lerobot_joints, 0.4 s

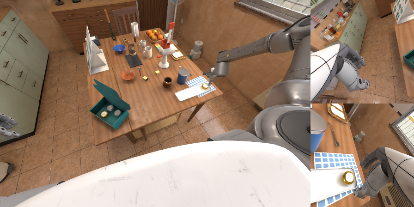R joints 79 76 -122 83 -138 34 -83, 590 -599 131, -1 -15 -99, 85 -52 7, 67, tips 12 9 134, 25 93 135, 7 92 135, -11 43 71. L joints 91 122 -90 144 -114 74 -94, 361 439 388, 0 -1 -100, -77 -64 0, 43, tips 14 -21 134, 25 -80 135, 7 -80 135, -11 -81 132. Torso joints 823. Base. Head -15 58. Camera 120 -18 747, 51 -14 -85, -26 -97 0
{"right_j1.pos": 79.1, "right_j2.pos": 76.1, "right_j3.pos": -122.4, "right_j4.pos": 83.2, "right_j5.pos": -137.5, "right_j6.pos": 33.6, "right_j7.pos": -83.4, "right_grip.pos": 65, "right_thumb_x.pos": 11.8, "right_thumb_y.pos": 9.1, "right_thumb_z.pos": 133.7, "right_index_x.pos": 25.4, "right_index_y.pos": 92.6, "right_index_z.pos": 135.2, "right_middle_x.pos": 7.3, "right_middle_y.pos": 92.2, "right_middle_z.pos": 135.5, "right_ring_x.pos": -10.7, "right_ring_y.pos": 43.4, "right_ring_z.pos": 71.1, "left_j1.pos": 90.6, "left_j2.pos": 122.3, "left_j3.pos": -90.1, "left_j4.pos": 143.6, "left_j5.pos": -113.5, "left_j6.pos": 73.8, "left_j7.pos": -94.0, "left_grip.pos": 42, "left_thumb_x.pos": 13.7, "left_thumb_y.pos": -21.1, "left_thumb_z.pos": 133.9, "left_index_x.pos": 25.0, "left_index_y.pos": -80.4, "left_index_z.pos": 135.4, "left_middle_x.pos": 6.5, "left_middle_y.pos": -80.4, "left_middle_z.pos": 135.1, "left_ring_x.pos": -11.1, "left_ring_y.pos": -81.4, "left_ring_z.pos": 131.6, "t1.pos": 822.7, "forward.pos": 0.0, "left.pos": 0.0, "turn_left.pos": 0.0, "pan.pos": -14.9, "tilt.pos": 58.2}

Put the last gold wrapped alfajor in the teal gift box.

{"right_j1.pos": 69.5, "right_j2.pos": 67.3, "right_j3.pos": -120.2, "right_j4.pos": 68.2, "right_j5.pos": -138.2, "right_j6.pos": 26.5, "right_j7.pos": -81.3, "right_grip.pos": 69, "right_thumb_x.pos": 11.8, "right_thumb_y.pos": 7.1, "right_thumb_z.pos": 133.7, "right_index_x.pos": 25.4, "right_index_y.pos": 94.5, "right_index_z.pos": 135.2, "right_middle_x.pos": 7.3, "right_middle_y.pos": 95.1, "right_middle_z.pos": 135.5, "right_ring_x.pos": -10.7, "right_ring_y.pos": 43.4, "right_ring_z.pos": 71.1, "left_j1.pos": 90.6, "left_j2.pos": 122.4, "left_j3.pos": -90.1, "left_j4.pos": 143.6, "left_j5.pos": -113.5, "left_j6.pos": 73.7, "left_j7.pos": -94.0, "left_grip.pos": 42, "left_thumb_x.pos": 13.7, "left_thumb_y.pos": -21.0, "left_thumb_z.pos": 133.9, "left_index_x.pos": 25.0, "left_index_y.pos": -80.9, "left_index_z.pos": 135.3, "left_middle_x.pos": 6.4, "left_middle_y.pos": -80.9, "left_middle_z.pos": 134.9, "left_ring_x.pos": -11.1, "left_ring_y.pos": -81.3, "left_ring_z.pos": 131.5, "t1.pos": 822.7, "forward.pos": 0.1, "left.pos": -0.2, "turn_left.pos": 0.0, "pan.pos": -14.9, "tilt.pos": 58.2}
